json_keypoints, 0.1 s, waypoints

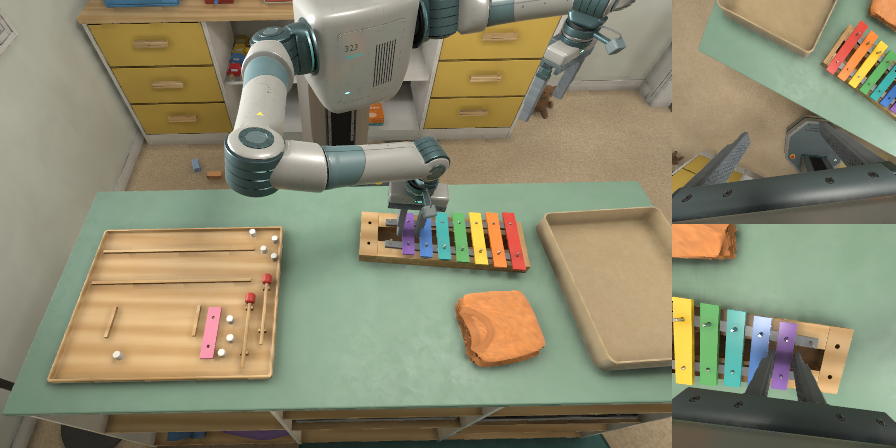R 528 -75 835, 0 -1 -100, -48 -88 1, 32. L 431 333 1026, 1 0 -100, 24 -97 0, 128. Base. Camera 960 -454 1658, -53 22 -82, 40 92 -1
{"right": {"points": [528.2, -74.0, 955.3, 540.2, -51.9, 835.1, 515.1, -97.5, 835.5]}, "left": {"points": [430.3, 333.4, 1146.3, 448.8, 261.5, 1026.4, 413.2, 405.1, 1026.1]}, "base": [0.0, 0.0, 0.000]}

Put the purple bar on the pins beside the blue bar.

{"right": {"points": [527.8, -73.8, 969.4, 540.0, -50.7, 849.4, 515.4, -96.7, 849.4]}, "left": {"points": [430.8, 333.3, 1146.1, 448.4, 261.1, 1026.3, 414.4, 405.2, 1025.9]}, "base": [0.0, 0.0, -0.001]}
